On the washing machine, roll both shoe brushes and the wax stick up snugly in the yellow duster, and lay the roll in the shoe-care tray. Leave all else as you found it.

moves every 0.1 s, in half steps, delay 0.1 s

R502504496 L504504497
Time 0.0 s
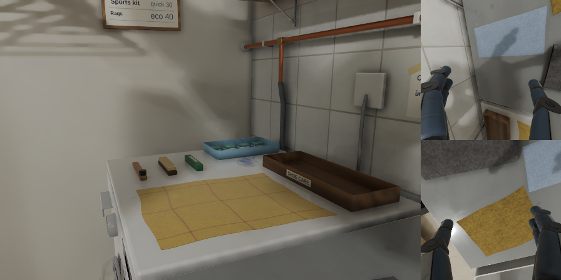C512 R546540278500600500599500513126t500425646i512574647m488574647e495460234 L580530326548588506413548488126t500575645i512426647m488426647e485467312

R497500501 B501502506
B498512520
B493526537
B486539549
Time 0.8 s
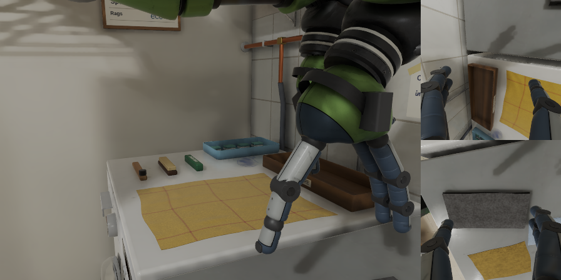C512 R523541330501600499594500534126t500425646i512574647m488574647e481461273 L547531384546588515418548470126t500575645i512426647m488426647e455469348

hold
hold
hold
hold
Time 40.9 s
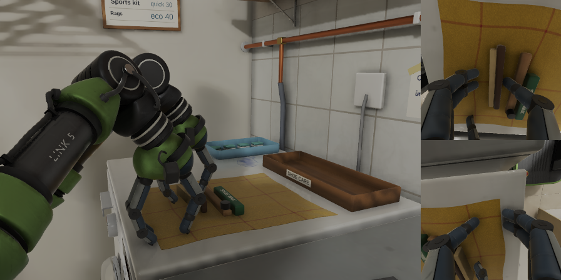C512 R481564364501600500407501464038t500472645i512527646m488527646e445540280 L486561397500600500593500537040t500529646i512472647m488472647e414554346

L482488491
L480486490
L478484489
L478486489
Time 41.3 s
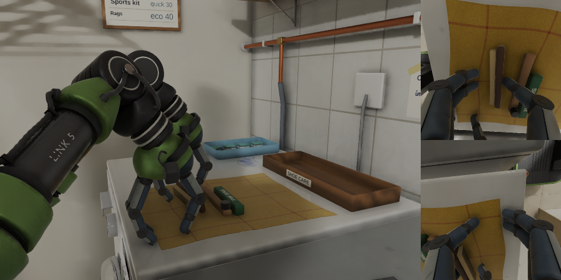C512 R481564364501600500407501464038t500472645i512527646m488527646e445540280 L483559396501600500593499537040t500529646i512472647m488472647e412555345

L478488491
L476492490
L476494490
L478496489
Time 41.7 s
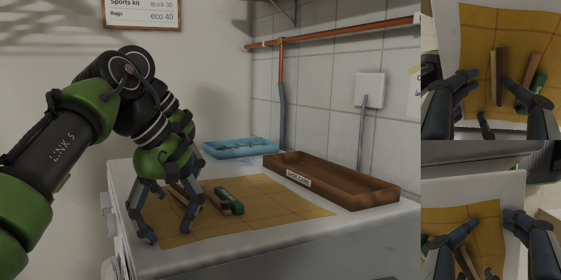C512 R481564364501600500407501464038t500472645i512527646m488527646e445540280 L480558395501600500593499537040t500529646i512472647m488472647e411555344

L479494492
L486484497
L494472508
L503470526
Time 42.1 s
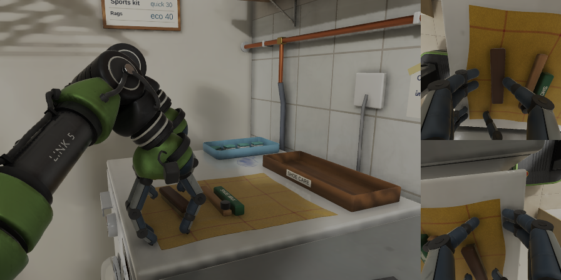C512 R481564364501600500407501464038t500472646i512527646m488527646e445540280 L477557394501600500593499537040t500529646i512472647m488472647e410555344

L510476543
L513486551
L514492549
L510494534
